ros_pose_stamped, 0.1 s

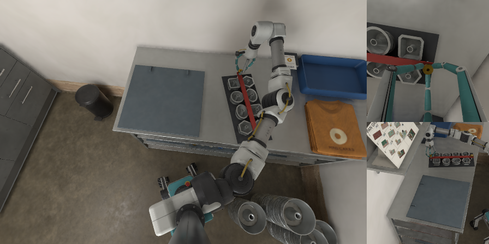R 598 -633 76, 0 0 -100, 79 -61 0, 24, tips 0 -19 198, 16 10 199, -16 9 198. Base. Camera 117 -33 913, 33 -13 -93, -38 -92 0
pose: {position: {x: 0.5981, y: -0.6328, z: 0.0762}, orientation: {x: -0.896, y: -0.443, z: 0.000, w: 0.001}}
gripper: {position: 0.0239}
thumb: {thumb_x: 0.0000, thumb_y: -0.0187, thumb_z: 0.1983}
index: {index_x: 0.0156, index_y: 0.0095, index_z: 0.1988}
middle: {middle_x: -0.0156, middle_y: 0.0092, middle_z: 0.1984}
base: {forward: 0.0000, left: 0.0000, turn_left: 0.000}

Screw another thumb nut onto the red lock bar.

pose: {position: {x: 0.5982, y: -0.6326, z: 0.0685}, orientation: {x: -0.896, y: -0.443, z: 0.000, w: 0.001}}
gripper: {position: 0.0091}
thumb: {thumb_x: 0.0000, thumb_y: -0.0111, thumb_z: 0.1964}
index: {index_x: 0.0030, index_y: 0.0041, index_z: 0.1948}
middle: {middle_x: -0.0028, middle_y: 0.0038, middle_z: 0.1944}
base: {forward: 0.0001, left: -0.0001, turn_left: 0.000}
